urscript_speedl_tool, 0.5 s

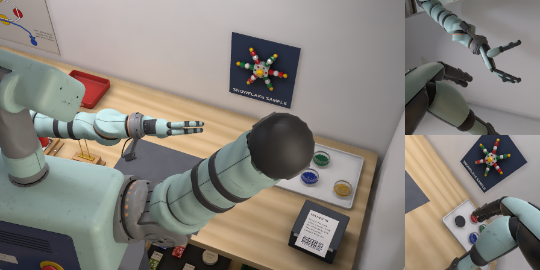R 128 913 725, -1 100 -2, 23 2 97, 81, tips 13 -10 103, 18 89 104, 3 90 105. L -36 880 816, 90 32 30, -44 70 57, 81, tips 13 10 103, 18 -89 104, 3 -90 105. Base. Camera 1154, -1 74 67, 100 1 0

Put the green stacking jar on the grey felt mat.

speedl(in_tool([0.000, 0.000, 0.000, 0.00, 0.00, 0.00]), a=5) # right
rq_move(0) # right
set_thumb([0.000, 0.000, 0.000]) # right
set_index([0.000, 0.000, 0.000]) # right
set_middle([0.000, 0.000, 0.000]) # right
speedl(in_tool([0.000, 0.197, -0.022, -0.38, 0.61, -2.62]), a=5) # left
rq_move(0) # left
set_thumb([0.000, 0.000, 0.000]) # left
set_index([0.000, 0.000, 0.000]) # left
set_middle([0.000, 0.000, 0.000]) # left
set_base([0.000, 0.000, 0.000])
